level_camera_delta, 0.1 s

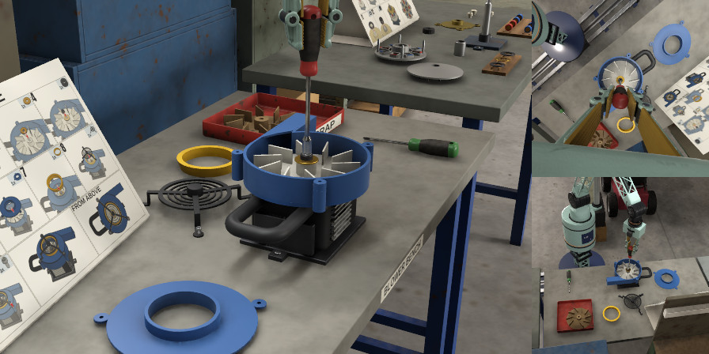R 66 268 1148, 0 100 2, -95 0 -31, 31. Base. Camera 603, 0 40 92, 100 0 0

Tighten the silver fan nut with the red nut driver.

R501501500500501500469 B500500500
